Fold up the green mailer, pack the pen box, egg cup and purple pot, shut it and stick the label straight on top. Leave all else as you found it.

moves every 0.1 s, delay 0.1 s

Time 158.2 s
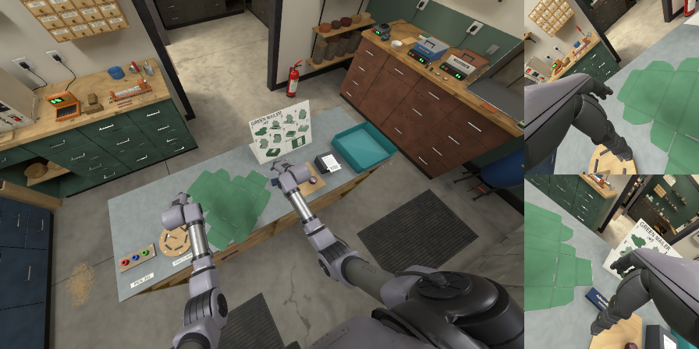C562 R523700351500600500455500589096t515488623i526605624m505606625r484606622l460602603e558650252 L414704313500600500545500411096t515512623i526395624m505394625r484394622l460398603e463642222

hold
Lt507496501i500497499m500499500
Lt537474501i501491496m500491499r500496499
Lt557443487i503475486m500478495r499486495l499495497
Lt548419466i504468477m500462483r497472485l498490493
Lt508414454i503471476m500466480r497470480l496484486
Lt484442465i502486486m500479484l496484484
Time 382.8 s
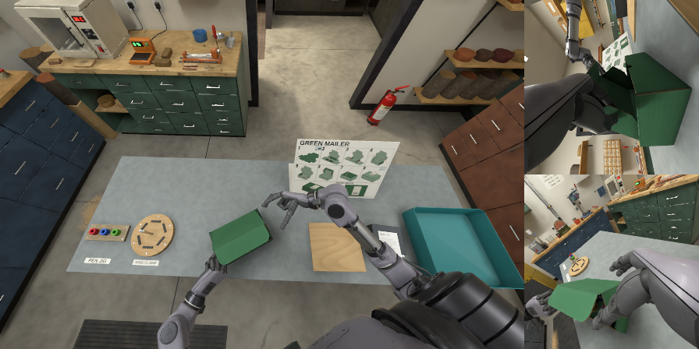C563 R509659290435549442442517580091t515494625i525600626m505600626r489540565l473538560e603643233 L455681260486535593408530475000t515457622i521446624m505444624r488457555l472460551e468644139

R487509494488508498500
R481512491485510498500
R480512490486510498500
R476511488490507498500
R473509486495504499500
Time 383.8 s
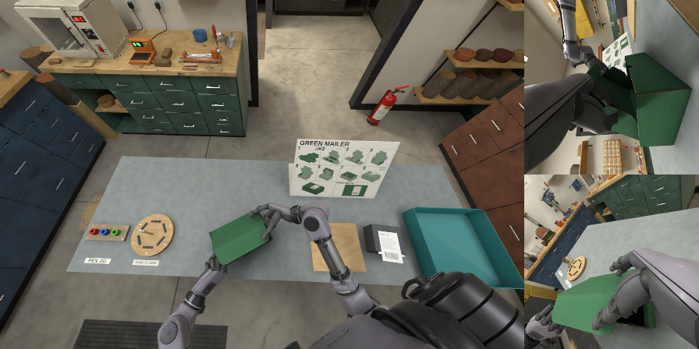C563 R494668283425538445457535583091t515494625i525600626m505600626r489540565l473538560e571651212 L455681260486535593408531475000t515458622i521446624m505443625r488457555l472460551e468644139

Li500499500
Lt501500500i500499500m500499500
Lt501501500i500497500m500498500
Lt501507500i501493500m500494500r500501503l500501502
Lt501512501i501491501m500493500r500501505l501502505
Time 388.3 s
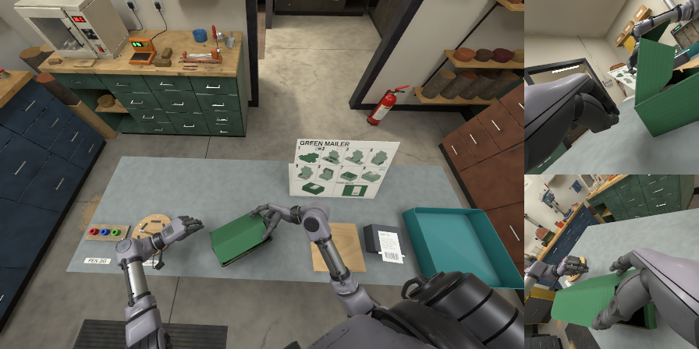C563 R494668283425538446457535583092t515493624i525600626m505600626r489540565l473538560e571651212 L436691289565568535446573459000t515458624i521448625m505451625r488459560l473461555e431644207

R501501499501500500500t499502500i500499500 L544510523500505499500r500500501
R502506497506500503500t500504501m500499500 L547509519499505500500i500503499
R503511496511500506500t499501500 L548508517499504501500
R504515495516500508500 L545506507500503501500
R503517494519499510500t499499500i500499500m500501500 L537504495
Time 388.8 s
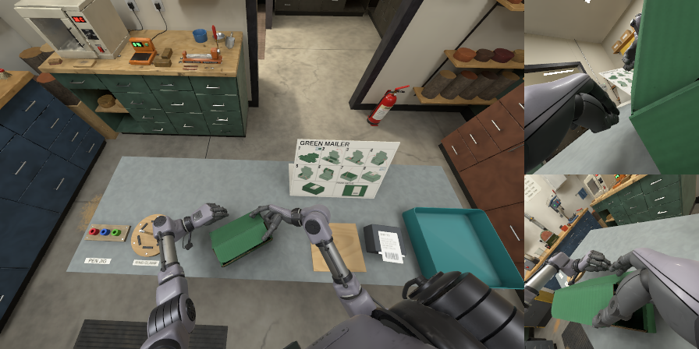C563 R495671282423540450455522587089t516495625i525599626m505600626r489540565l473538560e575650208 L461696301569566528444574463000t515458624i521448625m505451625r488459561l473461555e445644218

R502516496519500510500t499504501i500498500m500498500 L522503492
R501514499516501508500t499518502i499492501m500492500r500500498l500500498 L507501497
R498512502513500506500t499532501i499486502m500485500r500500497
R498511503510500505500t500536499i499484502m500482499r500500497l500500497
R499510504506500503500t501526498m500484499r500500497
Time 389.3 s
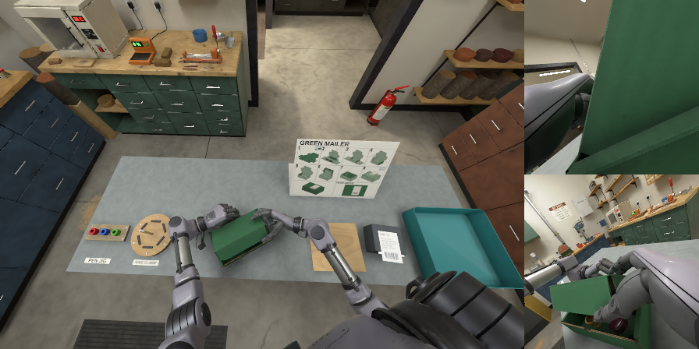C563 R495677282417540462454489588064t515512627i524587627m505593625r489540563l473538558e582648207 L469696299569566528444574464000t515458624i521448625m505451625r488459561l473461555e450646215

R499511504502500501500t501514497i500493499m500483498r500500497l500500498
R499512503t501514494i499486495m500479497l500500498
R500513501t500508497i499492498m500486499r500500498
R501514500t500505500i500502501m500496500r500500501l500500501 Lt500496499
R501513499499500499500t501501502i501508503m500502500
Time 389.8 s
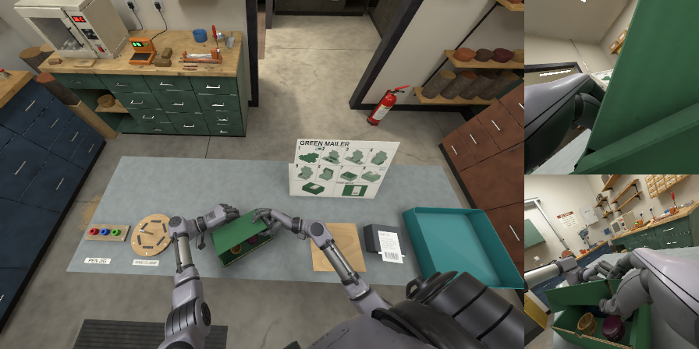C563 R494681283415539464455482587043t515521624i523572625m505586625r489540559l473538555e582649209 L469697299569566528444574464000t515458624i521448625m505451625r488459561l473461555e450646215

R502512497500500499500t501502501m500502500
R502510496500499499500t500504500i500504500
R502509495501499500500t500504500i500502500m500498500
R503509494502500501500t500503500i500504500m500498501
R502507495501500500500t500498499i500504499m500501501r500500501l500500501
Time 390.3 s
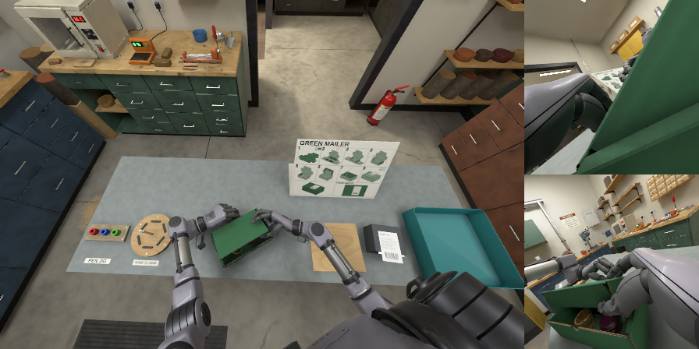C563 R495685282415539466455477586057t515516626i524582628m505595624r489541561l473538556e584648209 L469696299569566528444574464000t515458624i521448625m505451625r488459561l473461555e450646215

Rt500492498i501505498m500503501r500500503l500500502
Rt500489498i501506498m500506501r500500504l500500502
Rt500488498i501507499m500509501l500500502
R500502500t499488498i501507499m500508500r500500502
Rt499491499i500504500
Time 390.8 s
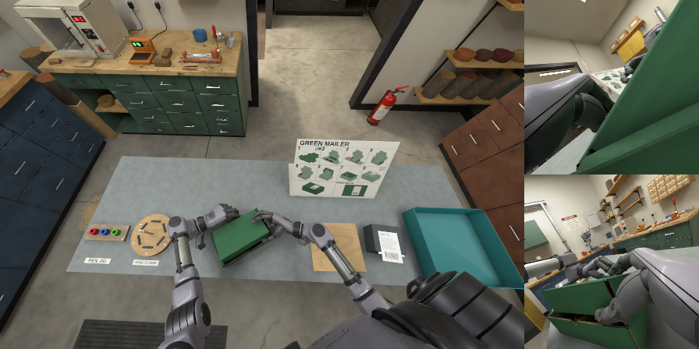C563 R495686281415540466455477586083t516501624i524591626m505607626r489540565l473538559e584648209 L469696299569566528444574464000t515458624i521448625m505451625r488459561l473461555e450646215

Rt499499500m500500499
Rt499504501m500493500
Rm500489500
R500500499499500499500t500508502i500499500m500497501
R501501497496500498500t500513502i500496500m500497501r500500498l500500498
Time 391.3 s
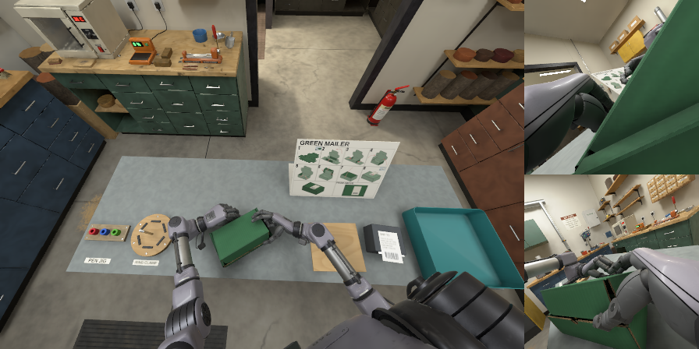C563 R495686281415540466455478586089t515496623i525593626m505605625r489540566l473538559e584648209 L469696299569566528444574464000t515458624i521448625m505451625r488459561l473461555e450646215

R502502495493500497500t500508501i500497500l500500499
R502503494493500497500t500497499i500501500m500497500r500500501l500500501
R503506494495500496500t500493498i500504500m500497500l500500501
R503507493498501493500t500493499r500500501
R502507494500501492500i500503500m500496501
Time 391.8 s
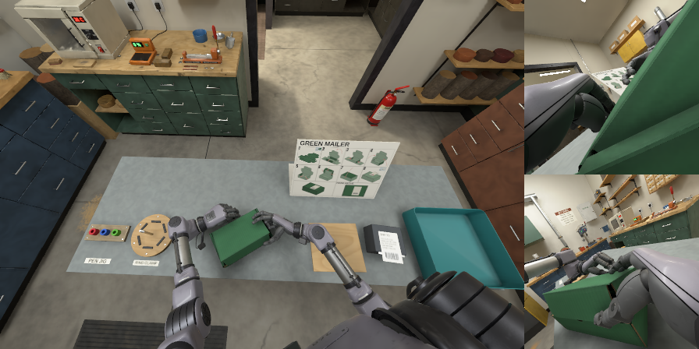C563 R496687279417542463454486588092t515496623i525594626m505612623r489540566l473538559e582647205 L469697299569566528444574464000t515458624i521448625m505451625r488459561l473461555e450646215

R501507496t500498500i500502500
R502508497t500496500i500504500m500494502
R502508498498500498500m500493502
R501507498m500492502
Rm500491502
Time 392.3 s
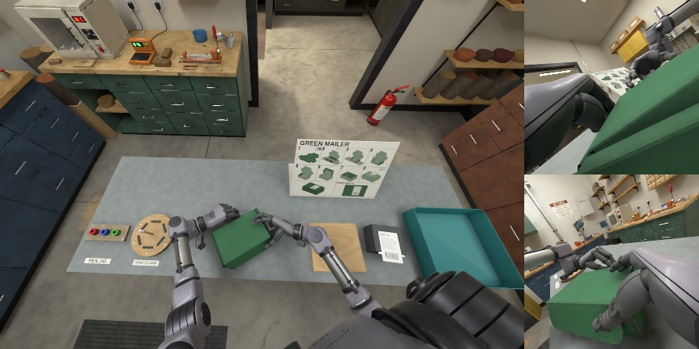C563 R496689278419546464454488588096t515490623i525599626m505612624r489540566l473538559e581647204 L469696299569566528444574464000t515458624i521448625m505451625r488459561l473461555e450646215

R501502497m500491502
R501496497m500490502
R501492498m500490502
Rm500494501
Rm500497501
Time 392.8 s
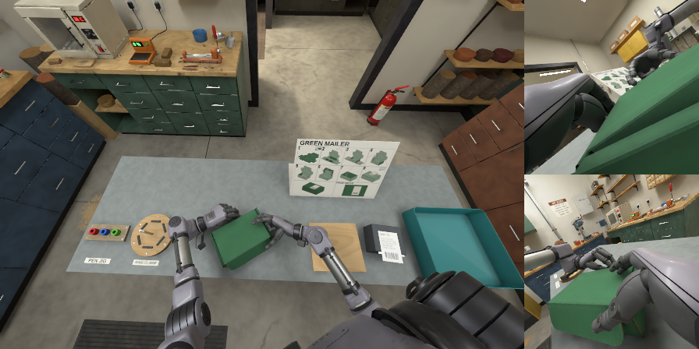C563 R497686278419547464454489588096t515490623i525599626m505604625r489540565l473538559e580647203 L469696299569566528444574464000t515458624i521448625m505451625r488459561l473461555e450646215

Rm500498501
Rm500499500
R500499500499499501500m500501500
R500494501497497504500
R500489503495496505500t501501500m500502500
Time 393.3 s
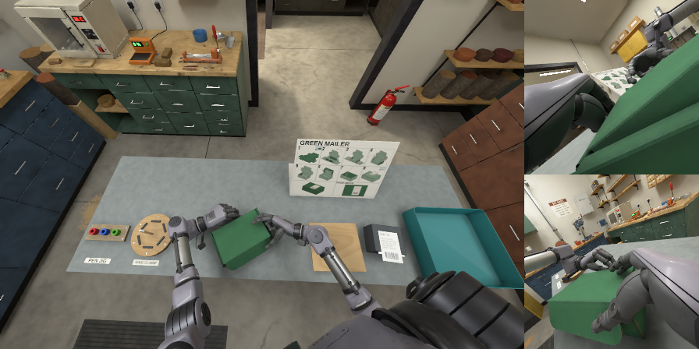C563 R497685278419544461453490588096t515490623i525599626m505605626r489540565l473538559e582647205 L469697299569566528444574464000t515458624i521448625m505451625r488459561l473461555e450646215

R500486502494498501500m500502499
R499483501493499498500t500502500i500499500
R497481502492500496500m500502499
R497483504492500495500t500500501i500502500m500501500
R498491503t500500501m500499501
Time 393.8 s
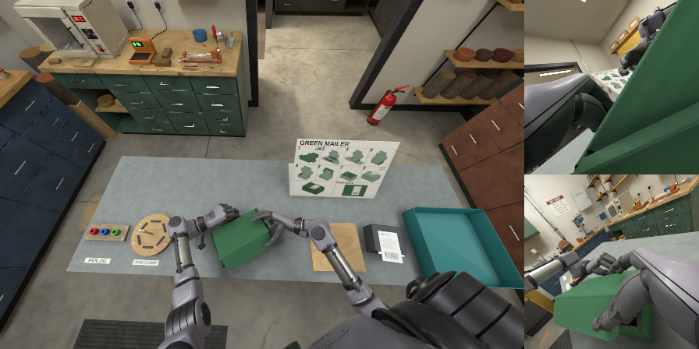C563 R496676279421541454451503587096t515491623i525599626m505607625r489540565l473538559e580648206 L469696299569566528444574464000t515458624i521448625m505451625r488459561l473461555e450646215

Rt500501501m500497501 Lt500497499
Rm500497500r500500501
Rm500497500
R501502499503500502500t500501500m500497500
R504507497512500507500m500497500
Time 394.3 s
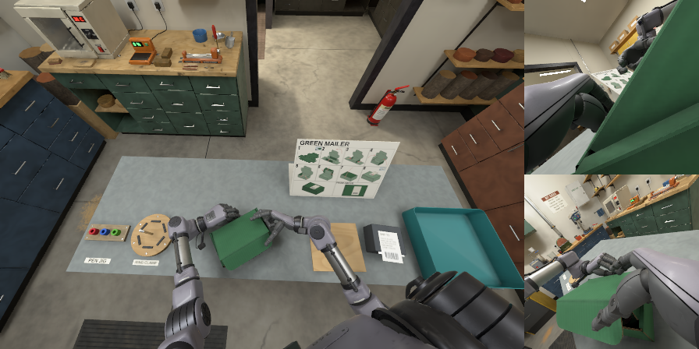C563 R496676279421541454451502587094t515493624i525600626m505603625r489540566l473538559e581648206 L469696299569566528444574464000t515458624i521448625m505451625r488459561l473461555e450646215

R506510497516500509500t500502500i500498500
R504508501510500506500t500501500i500499500
R499504505t500510502i500496501m500495501r500500499l500500499
R496502507500500500500t500522503i499490502m500489501r500500497l500500498
R496500507498500499500t500524502i499489502m500489500l500500497
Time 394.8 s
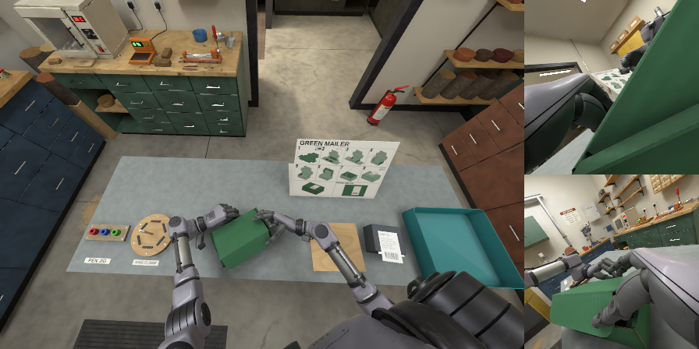C563 R497679280418540460451485586079t516501626i525595627m505596626r489540565l473538558e586647208 L469696299569566528444574464000t515458624i521448625m505451625r488459561l473461555e450646215

R496500507497500498500t500531499i499486501m500487499r500500497
R495501507497500498500t500518499i500494500m500494499r500500497l500500498
R495502507t500514497i500494499m500494499r500500497l500500498
R497506505t501502498i500501499m500498500r500500497l500500498
R499509502501501500500t501502498i500496498m500496500r500501497l500501498
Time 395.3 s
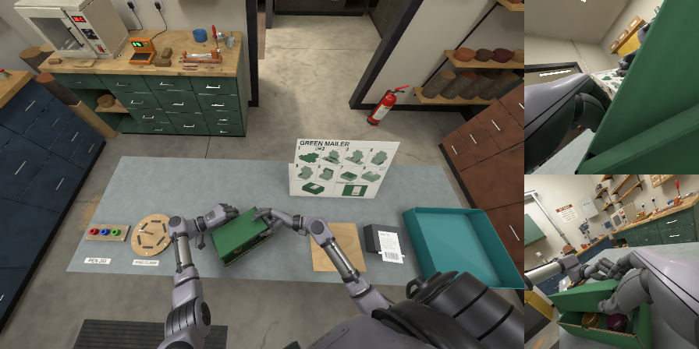C563 R495680283418540459451489586051t516518626i524582627m505586625r489540560l473538554e582649211 L469696299569566528444574464000t515458624i521449625m505451625r488459561l473461555e450646215

R500510501t500508498i499491498m500489500l500501498
R501507500501500500500t500508499i499493499m500490500r500501497l500501498
Rt500507499i500498500m500492500r500501498
Rt501505499i500502500m500495500r500501500l500501500
Rt501505499r500500502l500500501
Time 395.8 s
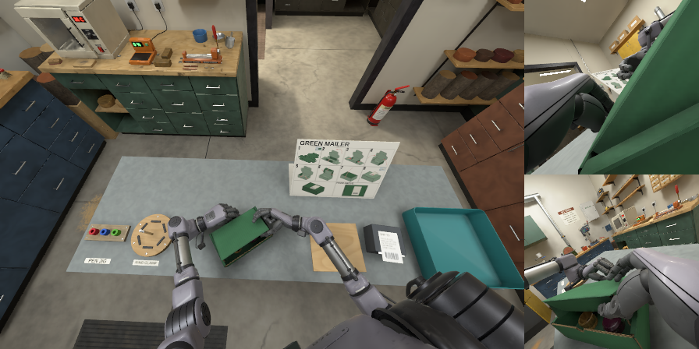C563 R494682284417540461452485586051t514513625i523576625m505583625r488542557l472539552e583649211 L469696299569566528444574464000t515458624i521448625m505451625r488459561l473461555e450646215

Rt501505499r500499503l500500503
Rt501505500i500501500m500496500r500499504l500499503
Rt501505500l500499503
Ri500501500r500499503 Li500502500
Rl500500502
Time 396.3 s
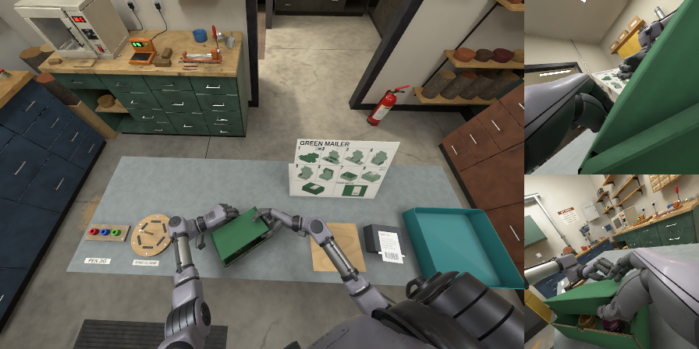C563 R495682284417540461452485586055t514510625i523577625m505583625r489541562l473538556e583649211 L469696299569566528444574464000t515458624i521448626m505451625r488459561l473461555e450646215

Rt501506500r500500502 Li500502499
R500503500498499498500i500501500r500500501l500500501
R499506502496497497500t501502500i500505500m500501500r500500501
R498510504495494497500i500504500m500499500r500500502l500499502
R500512503497496498500t502499500i501508500m500504500r500500502
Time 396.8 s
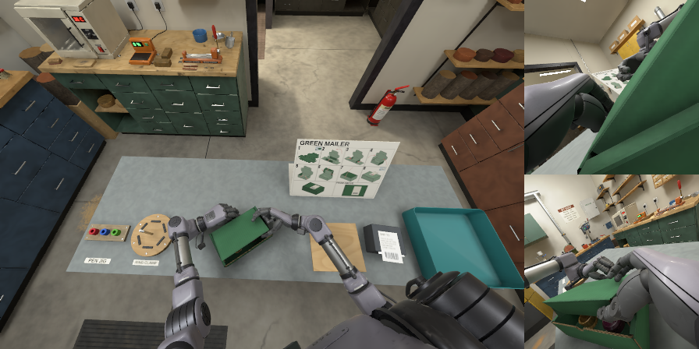C563 R494683285420540456448488584063t513505625i524581625m505585625r489540564l473538558e582650215 L469696299569566528444574464000t515458624i521448625m505451625r488459561l473461555e450646215

R502511500500499499500
R502511497t502500500i501507500m500505500
R502510497498499498500t502497500i501508500m500508501
R502508498496499497500t503496500i501509500m500510501
R502507498496500496500t503498501m500508501
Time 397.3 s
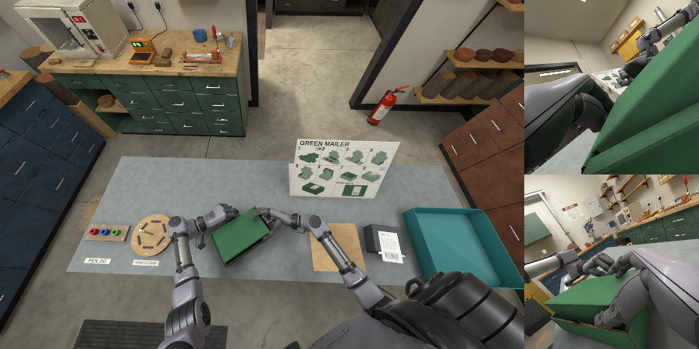C563 R495686284420540455446487583084t515496624i525594625m505597625r489540566l473537559e582650216 L469696299569566528444574464000t515458624i521448625m505451625r488459561l473461555e450646215

Rt502500501
Rt501502501
Rt500507501i500498500m500499500
Rt500514502i500494501m500494501r500500498l500500498
Rt500522501i499491501m500489500r500500497
Rt500523501i499491501m500488500r500500497l500500497
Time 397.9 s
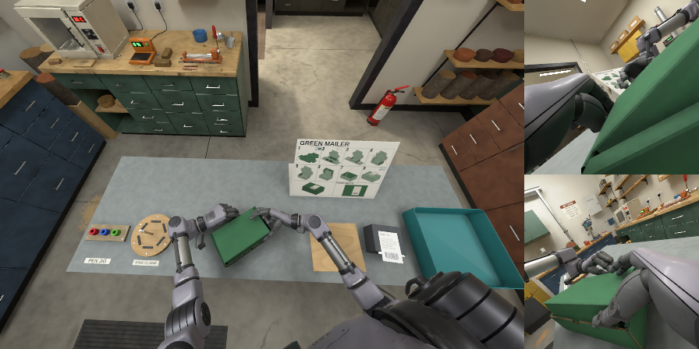C563 R495686284421540455446489584085t516497625i525592626m505601625r489540564l473537558e582650216 L469696299569566528444574464000t515458624i521448625m505451625r488459561l473461555e450646215

Rt500519500i500495500r500500497 Lt500497499
Rt501510501i500501500m500491501r500500497l500500498
Rt500504501i501504500m500493501l500500498
Rt500501501i501505500m500494501r500501497l500500498
Rt501500500i501504499m500495500l500501498
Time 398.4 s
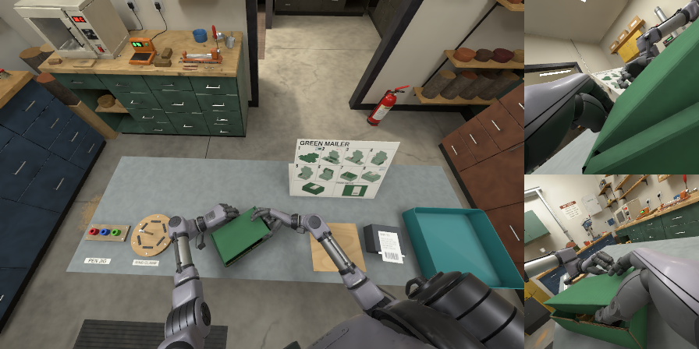C563 R495686284420540455447489584078t515502625i524589626m505601625r489541560l473537555e582650216 L469696299569566528444574464000t514458624i521448625m505451625r488459561l473461555e450646215

hold
Rt500506501i500501500m500494501l500501499
Rt500507501r500501500l500501499
Rt500506501m500495501
R502502498499500499500t500503501i500502500m500496500r500500501l500500501
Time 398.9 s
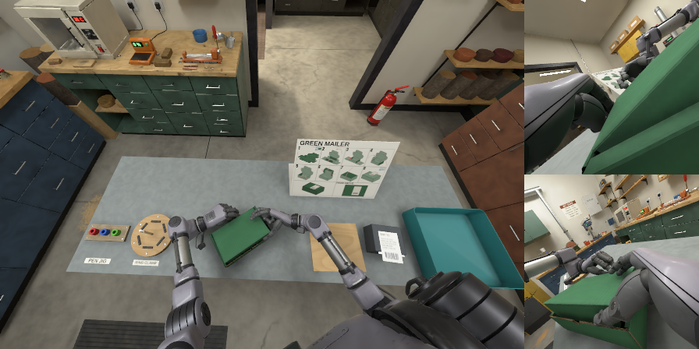C563 R495686284421540455447489584083t515498625i525592626m505601625r488542558l473539552e582650216 L469696299569566528444574464000t514458624i521448625m505451625r488459561l473461555e450646215

R503500496501500500500t500500501i500504499m500497500r500499505l500499504
R504501494500500500500t500494499i501509499m500501500r500499505l500499505
R504502493498500499500t500496499i501505499m500499500r500499505l500499505
R504503493500500496500t500494499i500505500m500502500r500499504
R504505492502500493500t500493499i500505500m500503501l500500502
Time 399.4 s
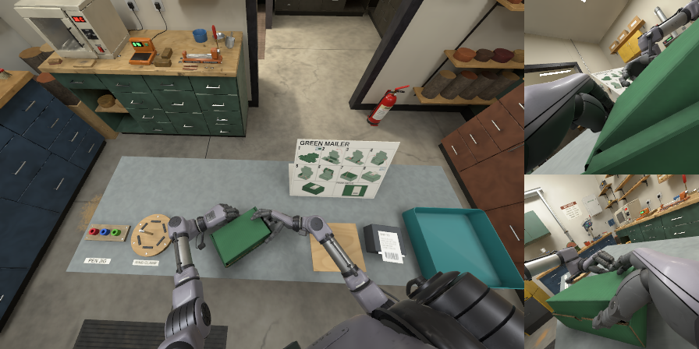C563 R496686282421542456447488584095t515493624i525601625m505605624r489540565l473538559e584649213 L469696299569566528444574464000t515458624i521448625m505451625r488459561l473461555e450646215

R504507492502500494500i501505499m500502501
R503507494
R502508496
R502509497m500496501
R502508497m500495501
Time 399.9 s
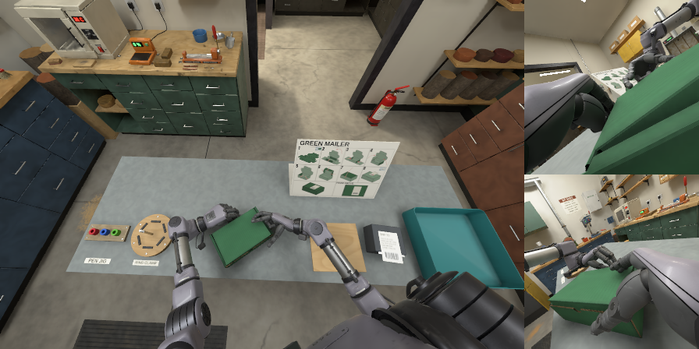C563 R497689280423546457446488583096t515488623i526603625m505611624r489540566l473538560e583649211 L469696299569566528444574464000t515458624i521448625m505451625r488459561l473461555e450646215

Rm500493501
Rm500493502
Rm500492502
R502499498m500491502
R501492498m500490502
R501492498m500492501
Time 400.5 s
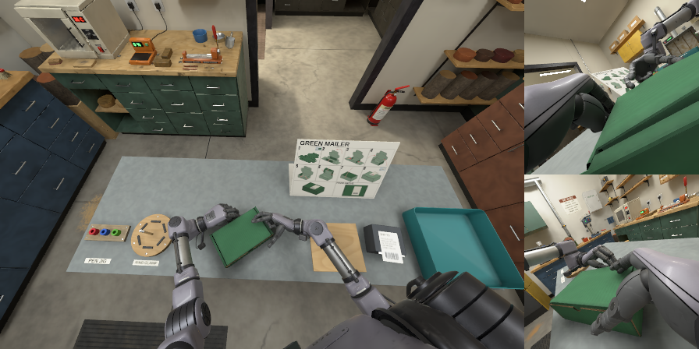C563 R498687279423547457446488583096t515488623i526603625m505603626r489540566l473538560e584649210 L469697299569566528444574464000t515458624i521448625m505451625r488459561l473461555e450646215

Rm500501499
Rm500505499
hold
hold
hold
hold
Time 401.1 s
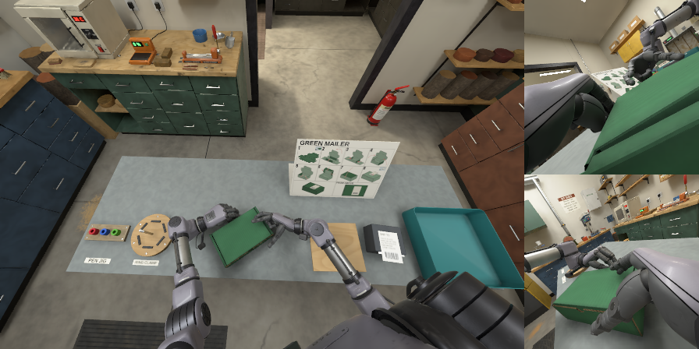C563 R498686279423547456446489584096t515487623i526604625m505606625r489540566l473538560e584648210 L469696299569566528444574464000t515458624i521448625m505450625r488459561l473461555e450646215

hold
hold
hold
hold
hold
hold
hold
hold
hold
hold
Lt500496499
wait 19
R501499498
R510497484
R519496471
R521498468
R516502475
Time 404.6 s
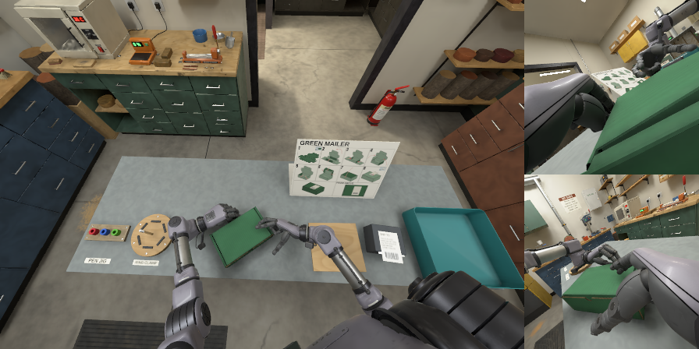C563 R504685269423547456446490584096t515487623i526604625m505606625r489540566l473538560e591643202 L469697299569566528444574464000t515458624i521448625m505450625r488459561l473461555e450646215

R509507486
R504511494
R501509498
R500506500
R500504500
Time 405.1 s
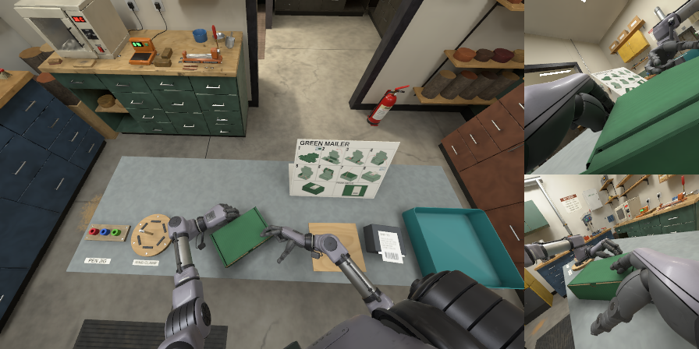C563 R507689266423547457446489584096t515487623i526604625m505607625r489540566l473538560e594641200 L469697299569566528444574464000t515458624i521448625m505450625r488459561l473461555e450646215

R500501500
R500494500
R500488500
R500491500
hold
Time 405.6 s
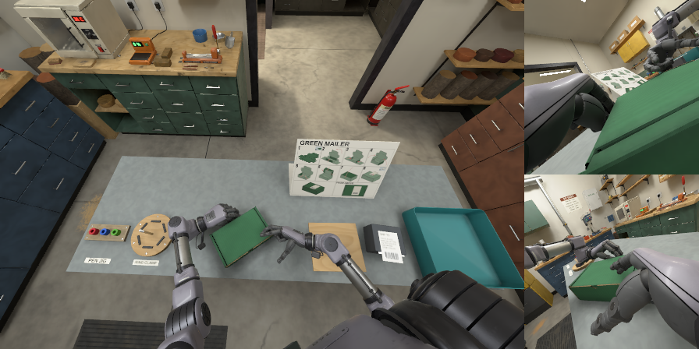C563 R507686266423547456446489583096t515487623i526604625m505606625r489540566l473538560e595641200 L469696299569566528444574464000t515458624i521448625m505450625r488459561l473461555e450646215

hold
Li500503499
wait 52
R500480500 L488498503500496500500
R503463501499501500500t500508502i500498501m500498500 L475494506500493501500
R518470508492505501500t500511502i500495501m500495500 L469484502499495503500
R534483515485509502500t500513501i499492500m500492500 L468474497498497505500
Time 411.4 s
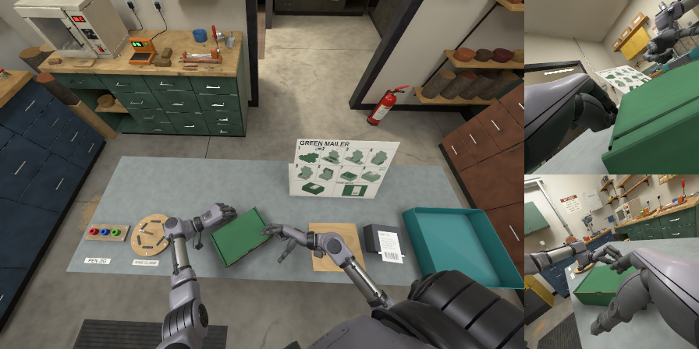C563 R508676266422546457447491585096t515492624i526603625m505605625r489540566l473538560e603637200 L462695300567567532445573460000t515458624i521448626m505450625r488459561l473461555e446647213

R544489518482510502500t500511500i499491500m500490500 L471469493497500506500
R541490517482510502500t500511500i499491500m500489500 L473467490497502507500
R524494511489507501500t500510500i499490500m500489500 L476465486497504509500
Rt500511500i499490500m500490500 L479465482496505511500
Rt500511500i499491500m500490500 L480466478495505512500
